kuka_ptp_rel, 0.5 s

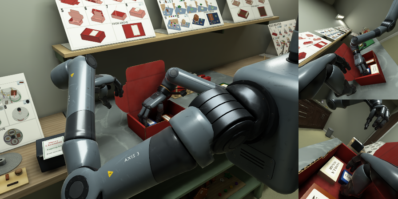R joints 42 13 -27 81 70 -78 -49, 587 57 26, 0 21 -98, -1 98 21, 51, tips 17 14 123, 27 81 125, 6 82 125, -13 42 59. L joints 22 56 3 111 100 -75 -33, 556 233 203, 16 -32 -94, -39 85 -35, 45, tips 17 -16 124, 26 -78 125, 6 -78 125, -13 -40 67. Torso joints 637. Base. Camera -172 525 555, 77 -47 -42, -54 -84 -5

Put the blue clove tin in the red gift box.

R: PTP_REL {A1 0.08, A2 0.08, A3 0.10, A4 0.06, A5 0.09, A6 -0.14, A7 0.06}
R: GRIP(64.5)
R: SET_thumb({thumb_x 0.1, thumb_y -2.6, thumb_z 0.0})
R: SET_ring({ring_x 0.4, ring_y -0.4, ring_z 4.6})
L: GRIP(45.7)
